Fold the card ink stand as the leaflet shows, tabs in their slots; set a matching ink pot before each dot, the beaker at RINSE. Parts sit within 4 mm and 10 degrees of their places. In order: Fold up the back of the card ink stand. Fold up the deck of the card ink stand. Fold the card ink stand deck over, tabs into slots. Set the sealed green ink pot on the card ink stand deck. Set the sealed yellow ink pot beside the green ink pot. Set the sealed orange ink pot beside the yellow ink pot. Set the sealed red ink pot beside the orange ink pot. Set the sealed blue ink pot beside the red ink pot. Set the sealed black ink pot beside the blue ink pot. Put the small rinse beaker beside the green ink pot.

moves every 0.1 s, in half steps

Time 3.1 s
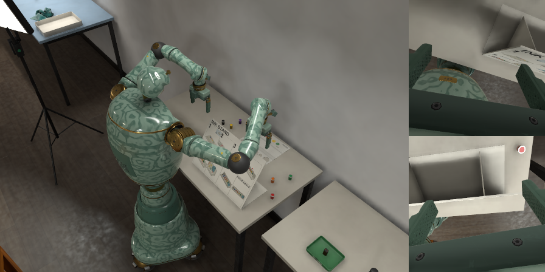C544 R557805558500600500569500428110e528773496 L488806629500600501569500428110e434745677

hold
B501499497
B502497489
R500500500 B504494479
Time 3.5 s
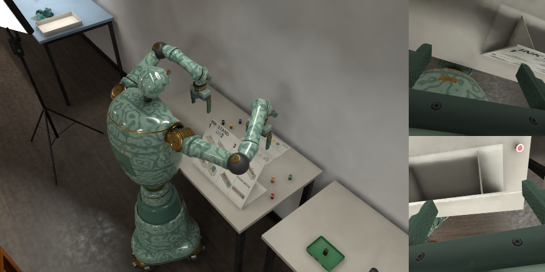C544 R558805555500600500567499426110e527773494 L489806627500600500567500426110e436745677

B506490468
B508486457
B510484447
B511482439
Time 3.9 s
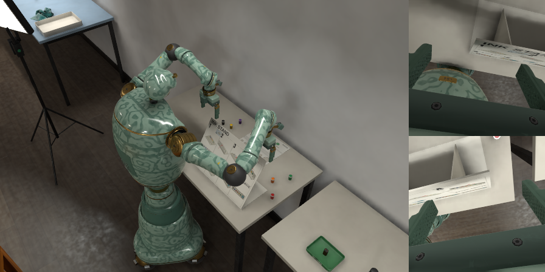C544 R560805534500600500557500418110e523773480 L502806615500600500557500418110e454745672

B512479433
B513477427
B514476423
L498498498 B515475420
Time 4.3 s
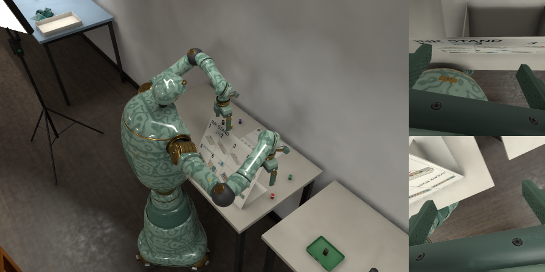C544 R558805500500600500538500407110e510773456 L519806591500600500538500407110e483745658

B515475419
B514475419
B514475421
B514476425
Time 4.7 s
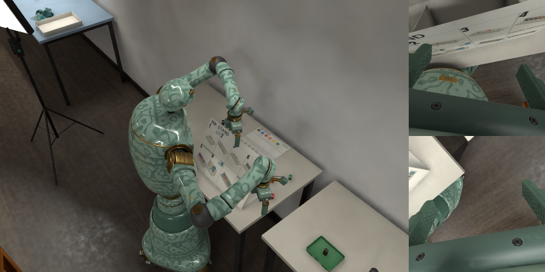C544 R547805465500600500515500401110e490773433 L530806563500600500515500401110e512745636

B513478429
B512480435
B510483443
B509486453
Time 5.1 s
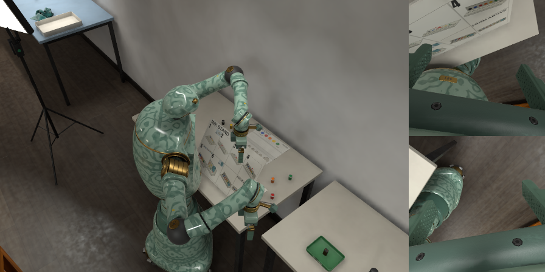C544 R533805440500600500496500400110e470773419 L535806539500600501496501400110e530745613

B507488462
B506491471
B503495482
hold
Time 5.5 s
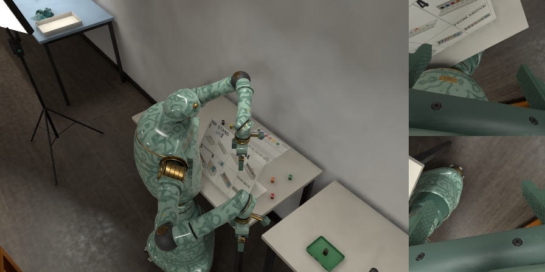C544 R526806430500600500489500401110e459773413 L535806529500600501489501401110e538745602

hold
hold
hold
hold
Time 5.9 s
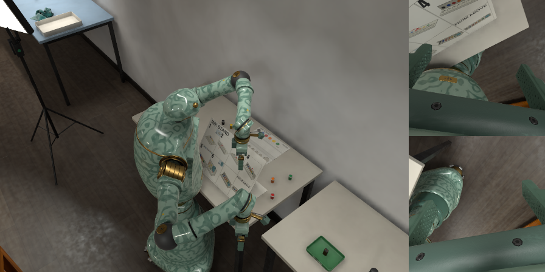C544 R526805431500600500489500401110e459773413 L535806530500600500489500401110e537745602

hold
hold
R499498501
L500500500
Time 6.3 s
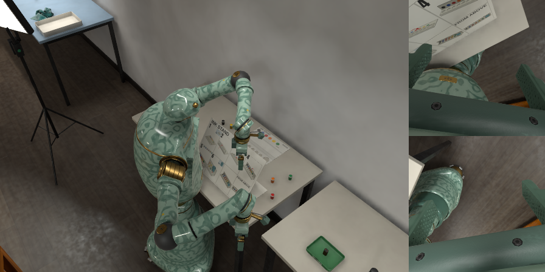C544 R526805431500600500489500401110e459773413 L535806530500600500489500401110e538745602

hold
hold
L517504504
L545512508
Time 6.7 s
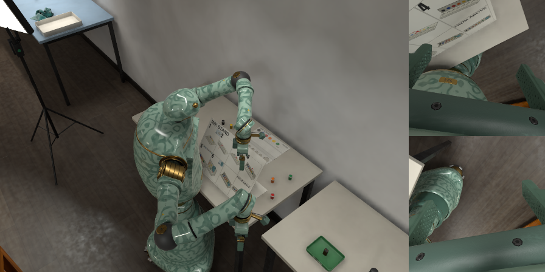C544 R526805431500600500489500401110e459773413 L537807530501600500489500401110e538745602

L576518513500504500500
L597524515500512500500
L607528517499522499500
L607530520499528499500
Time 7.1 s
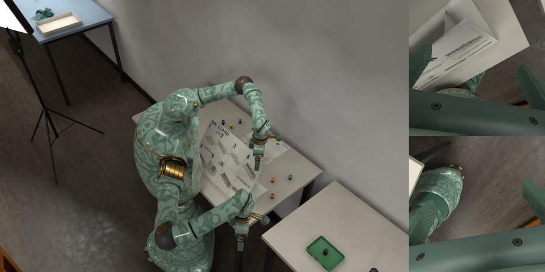C544 R526805431500600500489500401110e459773413 L558813533500600500478500402110e542754604

L605530527499532499500
L603534534499532499500
L597536545499532499500
L588540556500532497500
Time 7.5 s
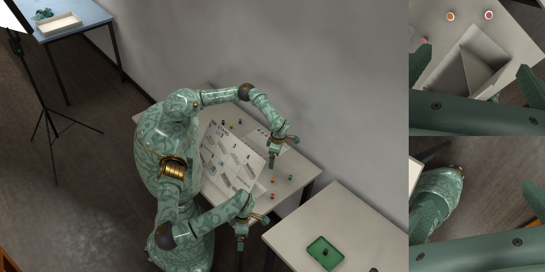C544 R526805431500600500489500401110e459773413 L579820542499600500456500410110e546766606

L575542569500532497500
L564544580499532499500
L550546589499532499500
L536546597501532499500
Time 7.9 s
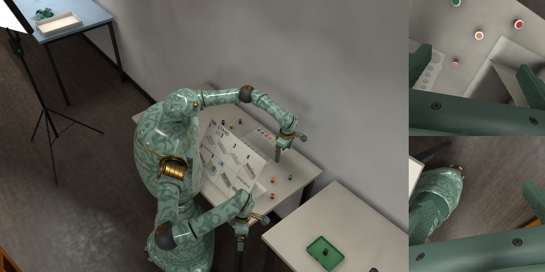C544 R526805431500600500489500401110e459773413 L591830559500600500436500423110e548776615

L521544602501532499500
L511542603499532499500
L503544605499524499500
L499544603500514500500
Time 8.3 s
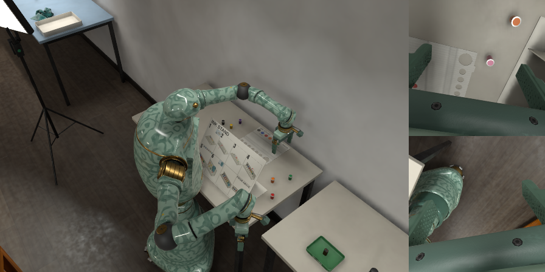C544 R526805431500600500489500401110e459773413 L593840581500600499422500437110e545784633

L499542603501508501500
L499542603
L497544605501500499500
L496544603
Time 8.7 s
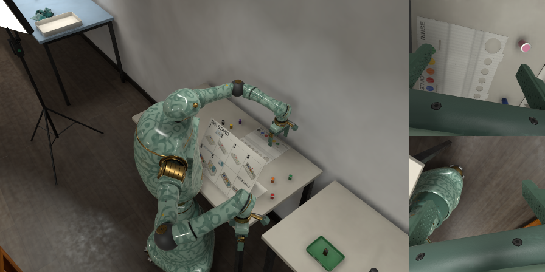C544 R526805431500600500489500401110e459773413 L593849603500600500421500439110e539791648

L497546602
L499548600
L500550599
L499550595
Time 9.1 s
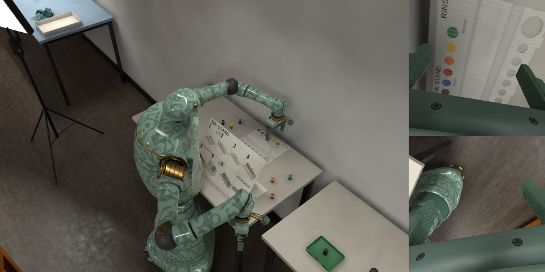C544 R526805431500600500489500401110e459773413 L592860624500600500421500439110e531796659

L497546583
L498540564
L499526538
L501510516
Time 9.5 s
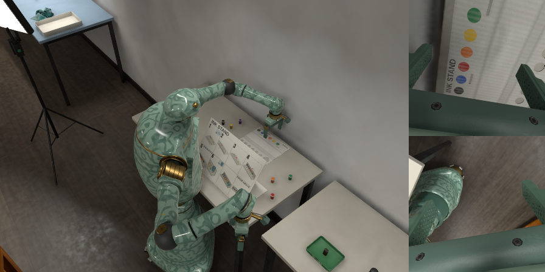C544 R526805431500600500489500401110e459773413 L592867636500600500421500439110e527799663

hold
hold
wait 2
L497538497500500497500
L496576496
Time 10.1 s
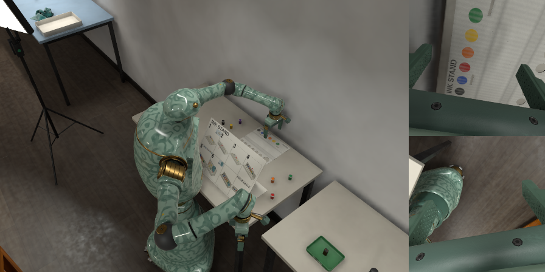C544 R526805431500600500489500401110e459773413 L592869636501600500421501439110e526800663

L495582497500500497500
L499562499
L500540500
L500524500
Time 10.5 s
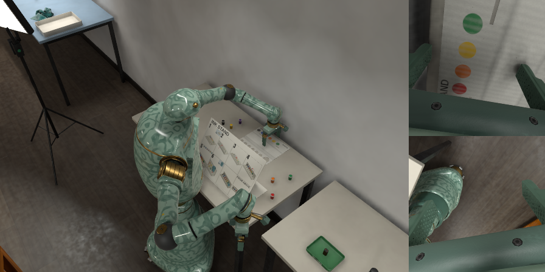C544 R526805431500600500489500401110e459773413 L592884636501600501421501439110e526807661

L500512500501500499500
L500514500503500495500
L500518500505500493500
L500522500
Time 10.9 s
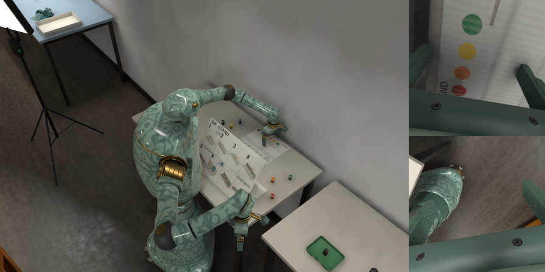C544 R525805431500600500489500401110e459773413 L592884636503600501420503440110e526807661

L501522501504500496500
hold
hold
L490514507
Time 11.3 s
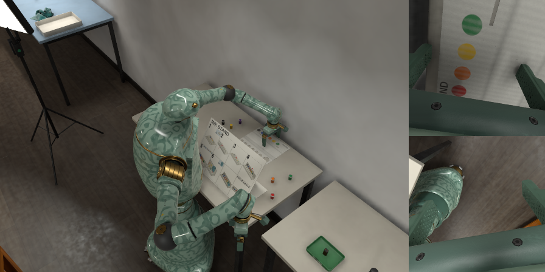C544 R525805431500600500489500401110e459773413 L592884635502600500420502440110e527807660

L477506513
L464506519
L459508523
L463508522
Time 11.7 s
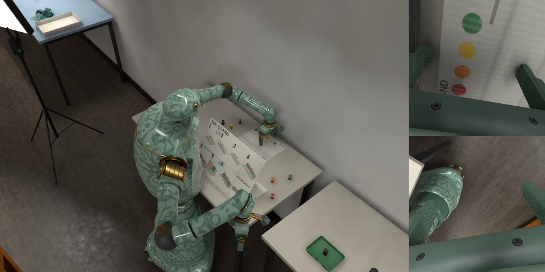C544 R526805431500600500489500401110e459773413 L586883638504600501421504439110e522806666

L469508520
L479510513
hold
hold
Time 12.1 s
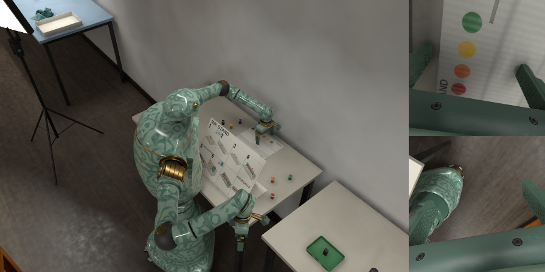C544 R526805431500600500489500401110e459773413 L582883640504600501421504439110e519805669

hold
L497516503501502501500
L499524501498504504497
L497524500
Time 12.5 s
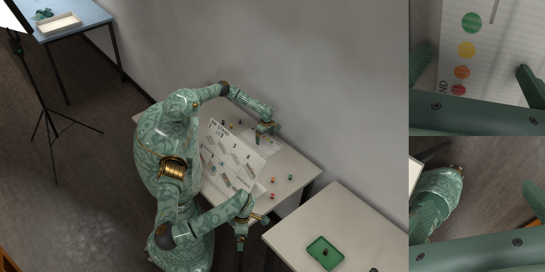C544 R526805431500600500489500401110e459773413 L582884640501600499420501440110e519806668

hold
L494520500
hold
L493520498
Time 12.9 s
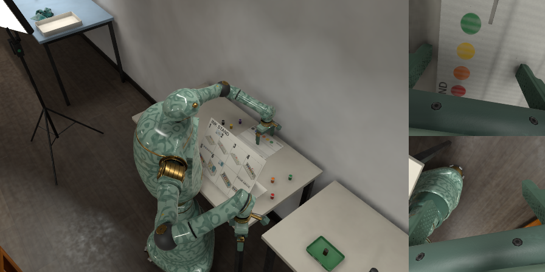C544 R526805431500600500489500401110e459773413 L582884639500600499420500440107e520806668

L496520501503502497497
L496520501
L497520503503500497497
hold
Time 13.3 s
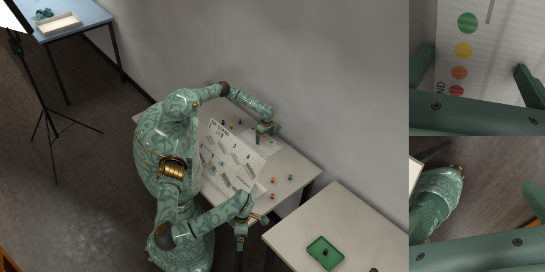C544 R525805431500600500489500401110e459773413 L582884639500600499420500440102e519806668

L497520503503500497497
hold
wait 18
L497520503493502490500
L498520504481502482500
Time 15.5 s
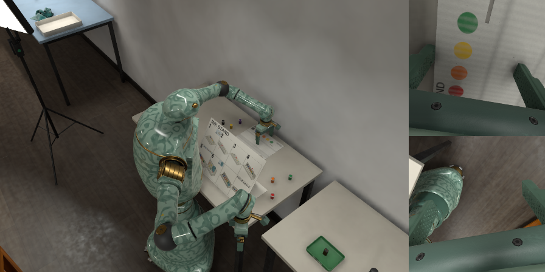C544 R526805431500600500489500401110e459773413 L582884639504600494420500440102e518806669

L498518504479500479500
L497518505480500480500
L497516505491500484500
L496514504504500486500
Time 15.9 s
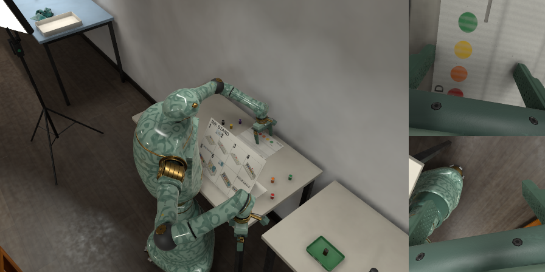C544 R525805431500600500489500401110e459773413 L582883639515597481420501440102e511805674

L497514503511500488500
L496514501512500489500
L494514503510500491500
L494514503509500489500
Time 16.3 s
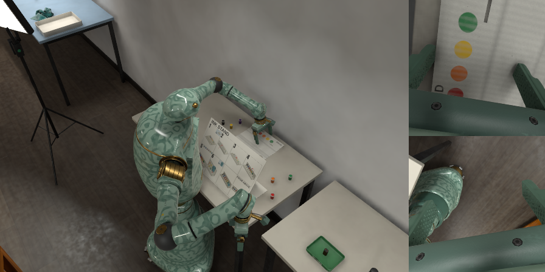C544 R526805431500600500489500401110e459773413 L582882639521597486420509441101e509804676

L494514503511500488500
L494514503512500489500
L494514503510500491497
L494514503510500491500
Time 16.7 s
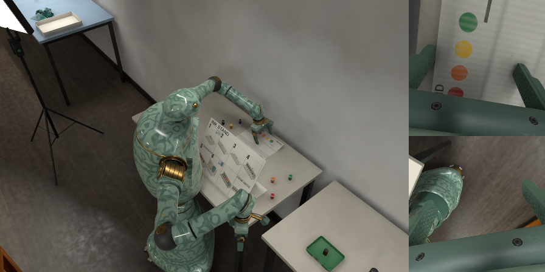C544 R526805431500600500489500401110e459773413 L581881639527596490421517441101e507803677

L494514503510500491500
L494514503510500491500
L494514503510500491500
L494514503512500489500
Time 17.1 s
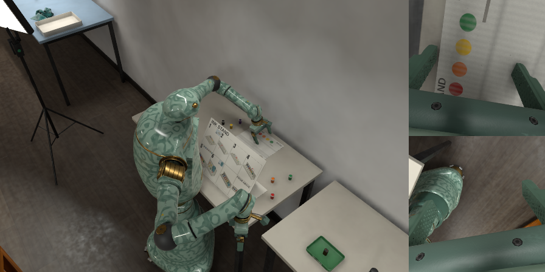C544 R526805431500600500489500401110e459773413 L581880638533594495422524442097e506803678

L494510503515500484497
L493508504518500478500
L493506504520500477497
L493508504520500480500
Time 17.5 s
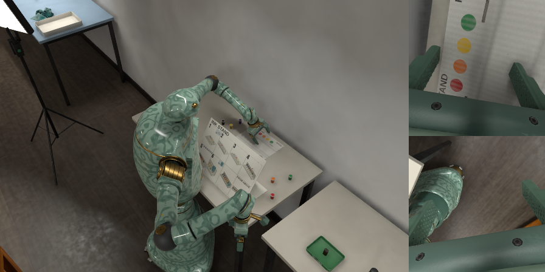C544 R525805430500600500489500401110e459773413 L580878637545589504427540444090e504803679

L496508504518502481497
L496510504517502482500
L495510507515500484497
L495510507515500487500
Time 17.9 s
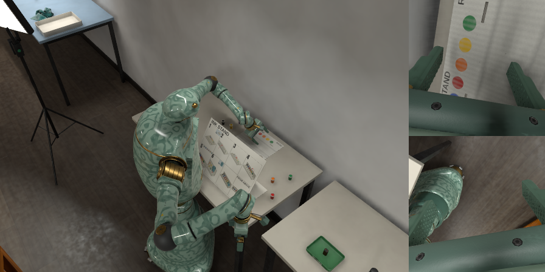C544 R525805430500600500489500401110e459773413 L578877636555583511432552448083e502804679

L498512507512500489500
L500514508
hold
hold
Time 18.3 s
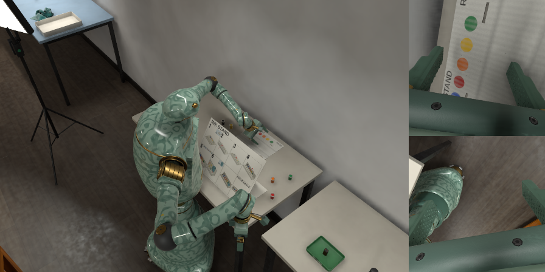C544 R526805431500600500489500401110e459773413 L578876636558581513434555449083e502805679

L504518513509494510504
L506518513514486522500e540512475
L506520513518482527500
L508518512517484525503
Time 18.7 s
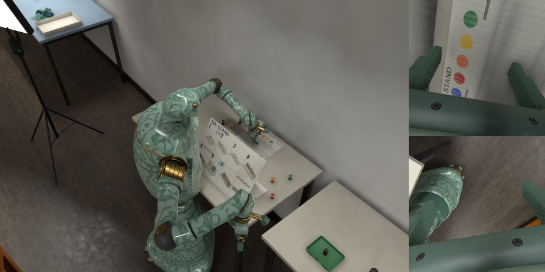C544 R526805431500600500489500401110e459773413 L579877637542588524430548447088e508806676

L511518515504490523500
L515520516492496521512
L513522515486498520500
L507526507486500520507
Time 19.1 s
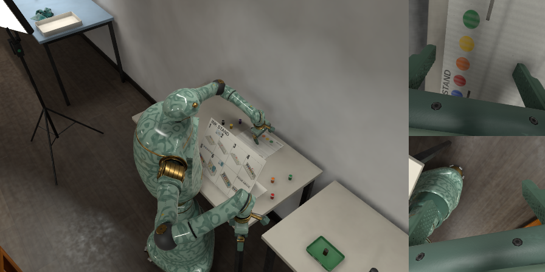C544 R526805431500600500489500401110e459773413 L581879639525595518424530442106e513806673

L507526507486500520500
L504528504485500519500
L504528504485500519500
L503526503486500518500
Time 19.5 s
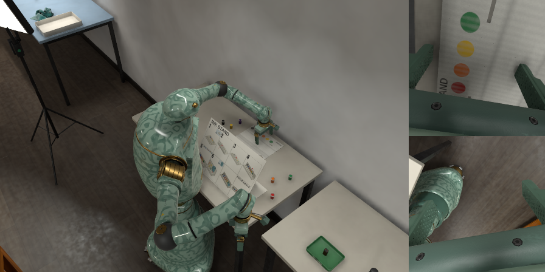C544 R526805431500600500489500401110e459773413 L582883640507600504420508440107e516807670

L503520503494500508500
L503514503500498500500
hold
hold
hold
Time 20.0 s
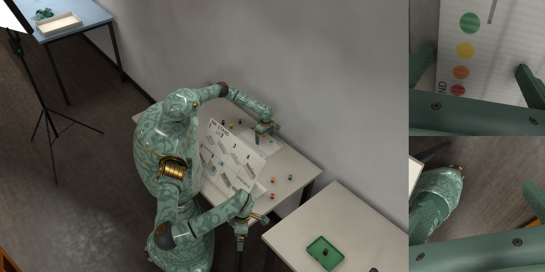C544 R526805431500600500489500401110e459773413 L582883640503600502420503440107e518808669

L500518503501500499500
L498522504499502501497
L498524504499502501500
L498522504501500499497
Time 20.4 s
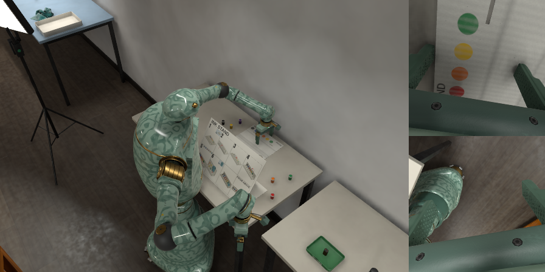C544 R525805430500600500489500401110e459773413 L582884640500600499420500440104e518808668

L497522503
L496522501503500497497
hold
hold
hold
L497520503503500497497
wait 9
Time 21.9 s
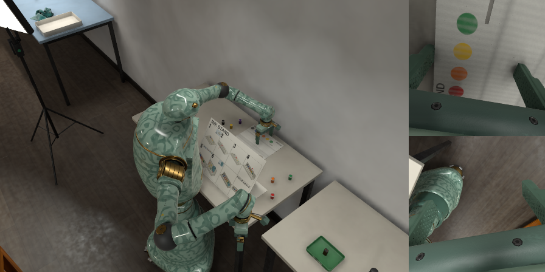C544 R526805431500600500489500401110e459773413 L581884640500600499420500440102e518808668

L497520503493500490500
L497520503482500483500
L496518504479500479500
L496518504481500479500
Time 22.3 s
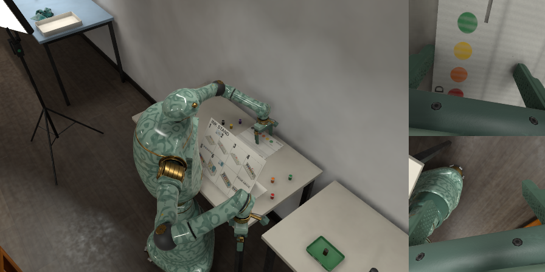C544 R525805431500600500489500401110e459773413 L581884640511598485420500440102e513807672

L496516504494500481500
L496512504507500483500
L494512503515498484500
L494510503515498484500
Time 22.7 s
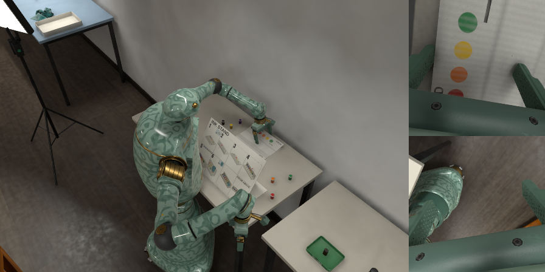C544 R526805431500600500489500401110e459773413 L581882639521597486420509440101e508806676

L493512501515498484500
L493510501515500484497
L493512501515500484500
L493510501515500484500
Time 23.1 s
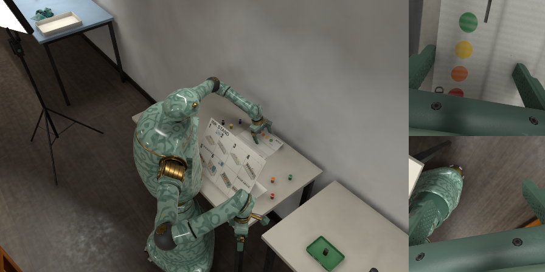C544 R526805431500600500489500401110e459773413 L581880639532595494422522441099e505805678

L491510502517500480497
L491508502518500478500
L491508502518500478497
L491510502520500480500
